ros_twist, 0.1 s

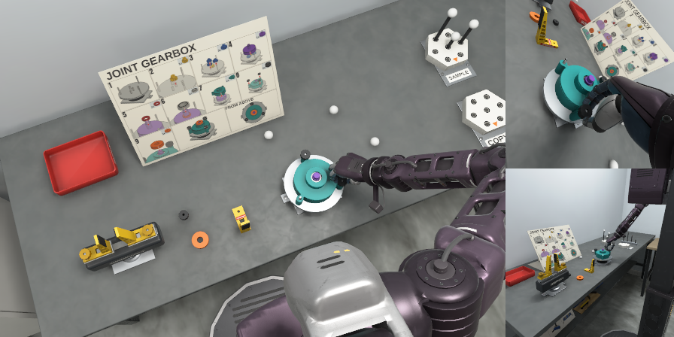R 369 -245 101, 0 0 -100, 74 68 0, 16, tips 5 25 103, 20 53 105, 5 54 105, -8 35 48, -18 34 43. Base. Camera 101 61 1207, 31 -9 -95, -28 -96 0

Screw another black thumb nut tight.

twist: {linear: {x: 0.001, y: -0.007, z: -0.005}, angular: {x: 0.03, y: 0.02, z: -1.99}}
gripper: {position: 0.000}
thumb: {thumb_x: 0.013, thumb_y: 0.003, thumb_z: -0.003}
index: {index_x: 0.000, index_y: 0.000, index_z: 0.000}
middle: {middle_x: 0.000, middle_y: 0.000, middle_z: 0.000}
ring: {ring_x: 0.000, ring_y: 0.000, ring_z: 0.000}
little: {little_x: -0.003, little_y: 0.012, little_z: -0.011}
cmd_vel: {linear: {x: 0.000, y: 0.000}, angular: {z: 0.00}}
